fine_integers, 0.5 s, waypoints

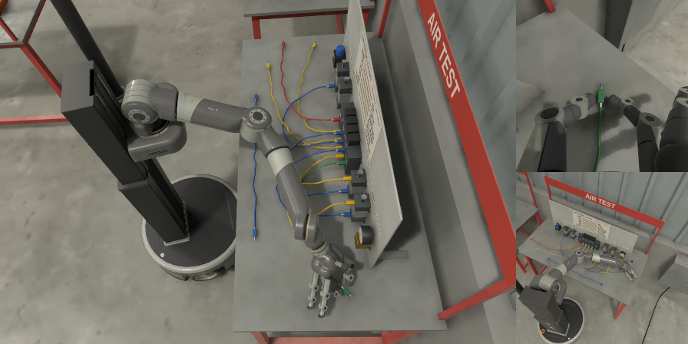R 580 -663 35, 32 -57 -76, -87 -50 0, 21, tips 0 -23 176, 30 124 157, 0 21 178, -30 125 157. Base. Camera 343 -923 1368, 3 50 -87, 97 -21 -8
58039,-66309,3519,22989,-13327,8496,2129,0,-2348,17563,3035,12445,15727,0,2111,17821,-3034,12476,15698,0,0,0

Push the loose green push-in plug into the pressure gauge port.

58412,-66715,1769,22889,-13446,8591,2102,0,-2376,17538,3034,12501,15697,0,2123,17745,-3034,12395,15780,21,0,1
